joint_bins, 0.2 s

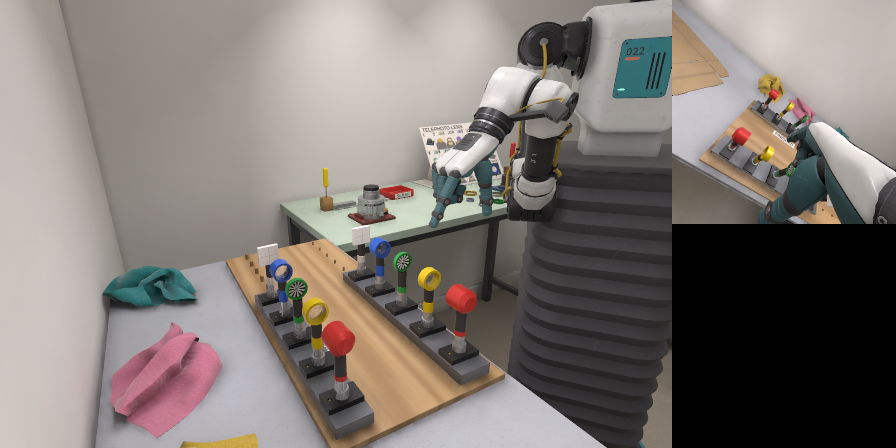R joints 15 -2 127 -27 -110 23, 405 -289 244, 0 0 -100, 77 -64 0, 72, tips 15 -12 123, 15 106 124, 6 43 74, -10 40 66, -22 39 59. Torso joints 442. Base. Camera 1061 -222 459, -86 -39 -34, -41 91 -4

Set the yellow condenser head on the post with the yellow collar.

done
